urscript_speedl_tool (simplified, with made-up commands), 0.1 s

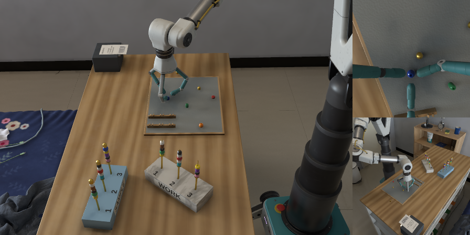R -65 922 1146, 1 100 0, 71 -1 -70, 24, tips 0 -18 167, 16 9 167, -16 9 168. Base. Camera 1729, -2 66 75, 100 4 0

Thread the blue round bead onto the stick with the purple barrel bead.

speedl(in_tool([0.002, -0.004, 0.042, 0.00, 0.00, 0.00]), a=5)
rq_move(221)
set_thumb([0.000, 0.000, 0.000])
set_index([0.000, 0.000, 0.000])
set_middle([0.000, 0.000, 0.000])
set_base([0.000, 0.000, 0.00])
